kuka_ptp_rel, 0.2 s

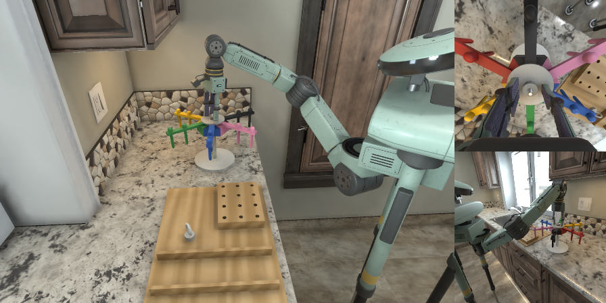R joints 36 119 -71 68 114 -112 160, 764 51 216, 4 8 -100, -89 45 0, 43. Torso joints 601. Base. Camera 146 832 654, 49 -70 -52, -82 -57 -2

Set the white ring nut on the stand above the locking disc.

PTP_REL {A1 0.09, A2 0.75, A3 1.00, A4 -0.55, A5 -0.42, A6 0.16, A7 -0.76}
